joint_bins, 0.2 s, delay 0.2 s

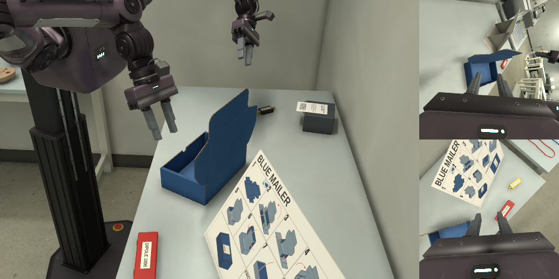R joints 145 49 -125 133 -78 6 10, 439 -236 1153, 39 -16 -91, -39 -92 0, 36. L joints 101 94 -100 107 -55 44 -76, 451 305 1124, 25 -78 -58, -35 -63 69, 36. Torso joints 803. Base. Camera 870 -998 1702, -32 77 -55, 92 39 0

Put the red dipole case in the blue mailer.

128 128 129 129 128 128 129 83 128 129 128 128 128 128 127 83 128 128 128 128
